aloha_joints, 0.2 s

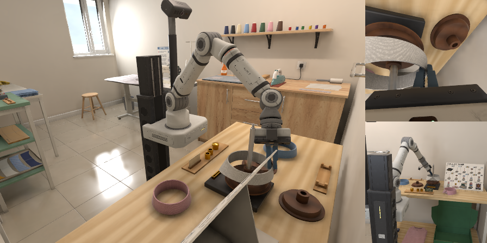R joints 17 35 92 -46 36 -86, 672 -283 122, 25 -52 -82, 96 26 13, 5. Torso joints 404. Base. Camera 774 -897 500, -56 74 -36, 80 59 -3
[0.293, 0.618, 1.602, -0.798, 0.632, -1.503, 0.05, 0.404, 0.000, 0.000, 0.000]

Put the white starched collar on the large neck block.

[0.294, 0.621, 1.609, -0.807, 0.625, -1.493, 0.00, 0.404, 0.000, 0.000, 0.000]
